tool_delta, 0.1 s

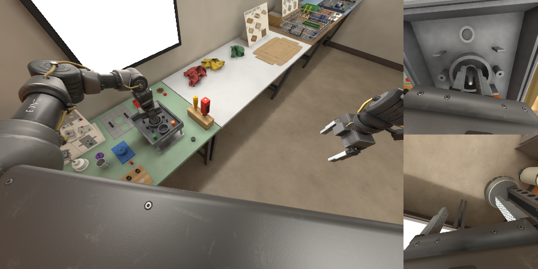R 489 462 234, 0 100 0, -21 0 -98, 110. L -280 653 488, 0 100 0, 88 0 47, 22. Base. Camera 1590, 0 86 52, 100 0 0

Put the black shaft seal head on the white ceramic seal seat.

R500500500 L500499500500500500510
